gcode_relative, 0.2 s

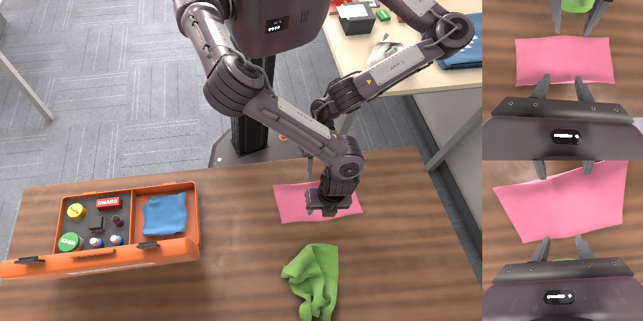R 539 -55 54, -4 2 -100, 36 93 0, 50. L 437 -3 56, 50 -19 -85, -36 -93 0, 50. Base. Camera 784 -384 939, -47 18 -86, 37 93 -2

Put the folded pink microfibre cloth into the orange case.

T1 G91 G1 X0.8 Y7.7 Z-10.3 A0.0 B0.1 C5.3 S49.8
T2 G91 G1 X2.0 Y-10.4 Z-8.2 A-0.9 B-1.5 C5.3 S49.6
